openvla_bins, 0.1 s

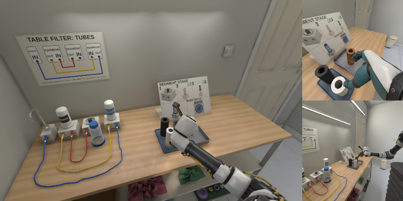R 174 142 794, -28 41 87, 87 -27 41, 78, tips 15 0 124, 24 93 125, 6 93 125, -10 40 66, -21 40 59. Base. Head -36 33. Camera 725, 0 -84 -55

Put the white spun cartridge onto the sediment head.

120 131 124 128 128 128 210 128 128 128 128 128 128 128 128 128 128 128 128 128 128 128 128 128 128 128 128
